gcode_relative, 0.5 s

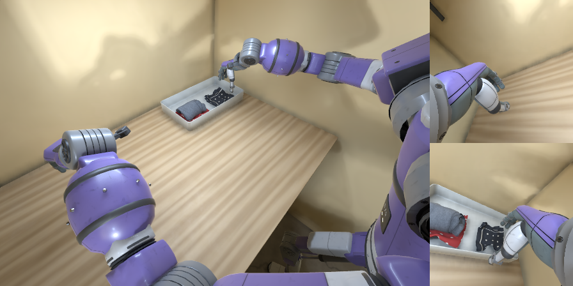R 596 -440 142, 10 -6 -99, 82 -56 12, 82, tips 15 -2 125, 21 95 125, 4 95 126, -12 96 122. L 727 194 176, 26 1 -97, -96 -5 -26, 35, tips 15 -22 124, 21 -72 125, 4 -72 125, -12 -72 121. Base. Camera 275 307 596, 31 -62 -72, -89 -46 2

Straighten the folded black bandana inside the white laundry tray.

T1 G91 G1 X-13.0 Y9.3 Z7.8 A-0.9 B-0.8 C-2.3 S81.6
T2 G91 G1 X0.0 Y0.0 Z0.0 A0.0 B0.0 C0.0 S35.1
